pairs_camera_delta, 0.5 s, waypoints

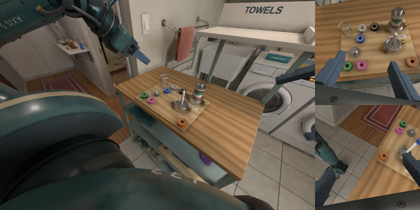R 267 -2 199, -72 25 64, 11 -88 46, 110. L -58 -178 365, 49 13 86, 51 76 -40, 70. Base. Camera 438, 0 -74 -68

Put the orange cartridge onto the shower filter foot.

R: position x=+0 y=+0 z=+0 | L: position x=+109 y=+151 z=+82 rotation rx=-13.8 ry=+23.8 rz=+19.4 grip=-7
